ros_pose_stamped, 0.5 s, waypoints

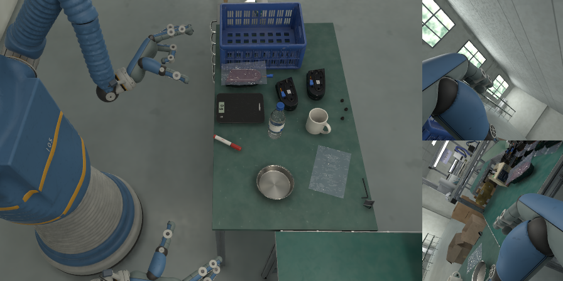R 690 -365 967, 54 84 -10, 81 -55 -22, 154, tips 26 -17 196, 37 167 199, 7 168 200, -22 168 194. L 647 271 1159, 100 -3 -5, -4 -91 -41, 154, tips 26 18 196, 42 -168 198, 11 -168 200, -18 -64 107. Camera 797 -665 2124, -4 51 -86, 100 2 -4
right_pose: {position: {x: 0.6899, y: -0.3652, z: 0.9668}, orientation: {x: -0.685, y: -0.281, z: -0.552, w: 0.384}}
right_gripper: {position: 0.1536}
right_thumb: {thumb_x: 0.0263, thumb_y: -0.0173, thumb_z: 0.1964}
right_index: {index_x: 0.0371, index_y: 0.1670, index_z: 0.1985}
right_middle: {middle_x: 0.0070, middle_y: 0.1678, middle_z: 0.1996}
right_ring: {ring_x: -0.0221, ring_y: 0.1684, ring_z: 0.1937}
left_pose: {position: {x: 0.6475, y: 0.2711, z: 1.1592}, orientation: {x: -0.707, y: 0.160, z: -0.676, w: 0.134}}
left_gripper: {position: 0.1536}
left_thumb: {thumb_x: 0.0264, thumb_y: 0.0177, thumb_z: 0.1963}
left_index: {index_x: 0.0417, index_y: -0.1677, index_z: 0.1984}
left_middle: {middle_x: 0.0109, middle_y: -0.1676, middle_z: 0.1996}
left_ring: {ring_x: -0.0183, ring_y: -0.0643, ring_z: 0.1067}

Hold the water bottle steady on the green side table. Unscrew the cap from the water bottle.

right_pose: {position: {x: 0.6892, y: -0.3657, z: 0.9168}, orientation: {x: -0.685, y: -0.281, z: -0.552, w: 0.383}}
left_pose: {position: {x: 0.6480, y: 0.2710, z: 1.1087}, orientation: {x: -0.707, y: 0.160, z: -0.676, w: 0.134}}
left_thumb: {thumb_x: 0.0264, thumb_y: 0.0173, thumb_z: 0.1964}
left_index: {index_x: 0.0412, index_y: -0.1670, index_z: 0.1985}
left_middle: {middle_x: 0.0102, middle_y: -0.1676, middle_z: 0.1996}
left_ring: {ring_x: -0.0182, ring_y: -0.0642, ring_z: 0.1074}
